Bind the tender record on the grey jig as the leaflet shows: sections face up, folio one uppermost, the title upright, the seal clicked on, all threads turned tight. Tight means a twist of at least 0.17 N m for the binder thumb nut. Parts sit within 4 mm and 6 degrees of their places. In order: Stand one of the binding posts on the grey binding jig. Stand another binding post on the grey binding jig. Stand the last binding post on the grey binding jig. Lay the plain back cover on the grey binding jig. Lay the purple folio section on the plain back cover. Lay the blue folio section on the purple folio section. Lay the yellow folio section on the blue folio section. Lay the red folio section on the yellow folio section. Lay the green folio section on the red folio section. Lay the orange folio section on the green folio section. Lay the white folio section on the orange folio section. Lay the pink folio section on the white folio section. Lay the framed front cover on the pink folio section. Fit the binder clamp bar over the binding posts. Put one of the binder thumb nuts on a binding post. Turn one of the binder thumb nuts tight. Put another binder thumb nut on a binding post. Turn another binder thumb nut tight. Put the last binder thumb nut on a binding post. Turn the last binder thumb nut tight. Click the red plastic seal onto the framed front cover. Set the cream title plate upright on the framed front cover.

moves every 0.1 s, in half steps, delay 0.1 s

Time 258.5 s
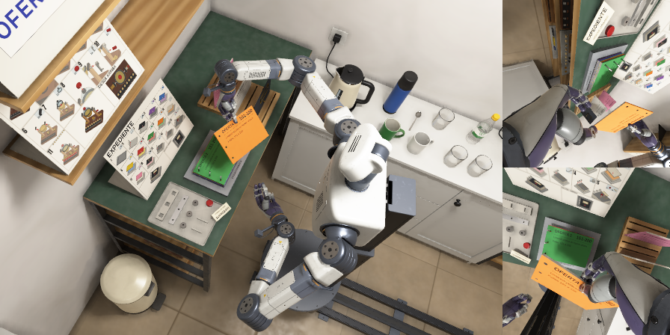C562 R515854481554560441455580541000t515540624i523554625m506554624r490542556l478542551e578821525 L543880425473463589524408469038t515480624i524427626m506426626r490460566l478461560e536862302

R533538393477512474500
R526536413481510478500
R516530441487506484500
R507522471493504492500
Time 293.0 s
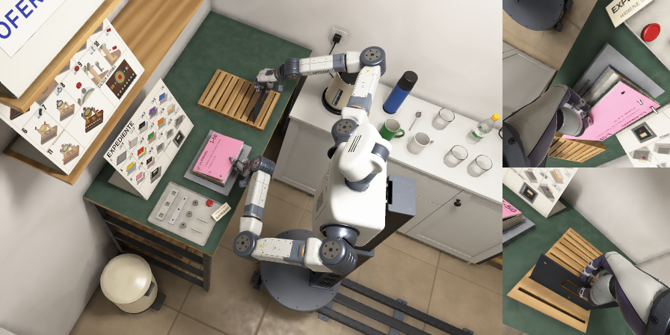C562 R548884547500600501407500538011t514534624i524559625m506560625r490540566l479539560e646804527 L515900463430531564469406512000t515462624i524449626m506448625r490457556l478458550e531866359

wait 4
Rt501505500i500495500m500496500 Lt504477490i496515493m499509495
Lt500501500i500501500m500501500
Rt500505500i500495500m500495500 Lt500502500i500498500m500498500
Rt500499500i500495500m500495500 Lt500503500i500495501m500496500
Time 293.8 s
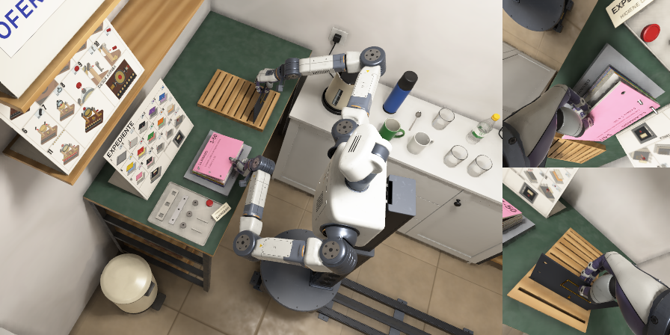C562 R548884547500600501407500538003t515537625i524555625m506556625r490540566l479539560e646804527 L515900463430531564469406512001t514464624i524449626m506448625r490457556l478458550e531866359

Rt500499500i500496500m500495500 Lt500508500i500487500m500488500r500501502l500501501
Rt501509497i499496498m500497498l500500499 Lt501519499i500478499m500479499r500504504l501502505
Rt503528488i497490495m499492494r500501498l500500498 Lt501516500i500483499m500474501r500501505l500501504
Rt506541477i495484491m499485490r500500497l501500497 L497506499t501507500i500484500m500473501r500501503l501502504
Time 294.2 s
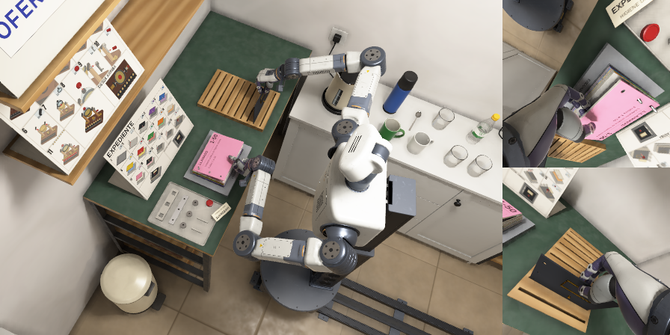C562 R548883547500600501407499538000t515538624i524552625m506552625r490540566l479539559e646804527 L516899463430531564469406512025t515477624i523439624m506437623r490459559l478460553e531866359

Rt507542474i495480489m499482488r500500497 Li501486501m500480501r500499504l500501504
Rt506540475i493479489m499481488r500500497l501501497 Lt500498500i501486501m501482502l501501504
Rr500500497 Li502486501m501484503r500499503
Rr500500497l500500498 L495512498i502485501m501485504r500500502
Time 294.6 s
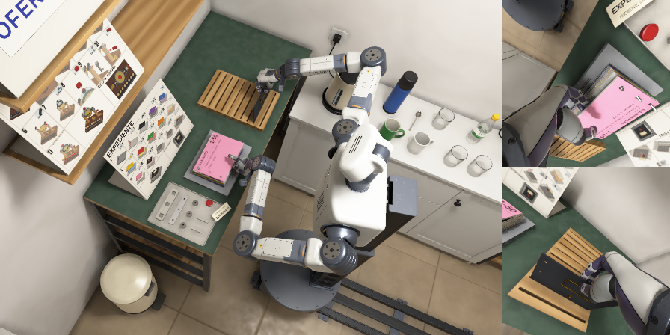C562 R548883547500600501407499538000t515541623i524553625m506553624r490540562l479540556e646804527 L516898463430531564469405512036t515480624i523432624m506426621r490459563l479461558e531865359

R496500502r500501497l500500498 L497510499i502485501m501485505l500500501
L501510497i502485501m501486505r500501501
R496490502t506539476r500501497l500501498 L510510492i502486501r500501501
R498476501 L518510488i502487501m501488503
